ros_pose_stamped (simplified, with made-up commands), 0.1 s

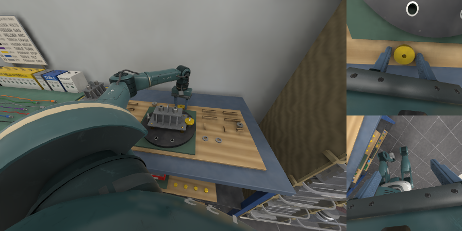R 303 -180 344, 0 0 -100, 0 -100 0, 110. L 509 479 22, -1 0 -100, -49 87 0, 54. Base. Head 49 40. Camera 85 64 441, 50 58 -64, 76 -65 0
right_pose: {position: {x: 0.3030, y: -0.1799, z: 0.3436}, orientation: {x: -1.000, y: 0.000, z: 0.000, w: 0.000}}
right_gripper: {position: 0.1100}
left_pose: {position: {x: 0.5089, y: 0.4790, z: 0.0221}, orientation: {x: 0.252, y: -0.968, z: 0.001, w: 0.004}}
left_gripper: {position: 0.0540}
base: {forward: 0.0000, left: 0.0000, turn_left: 0.000}
head: {pan: 0.857, tilt: 0.697}

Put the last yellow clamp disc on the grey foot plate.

right_pose: {position: {x: 0.3031, y: -0.1798, z: 0.3436}, orientation: {x: -1.000, y: 0.000, z: 0.000, w: 0.000}}
left_pose: {position: {x: 0.5088, y: 0.4791, z: 0.0221}, orientation: {x: 0.252, y: -0.968, z: 0.000, w: 0.005}}
left_gripper: {position: 0.0334}
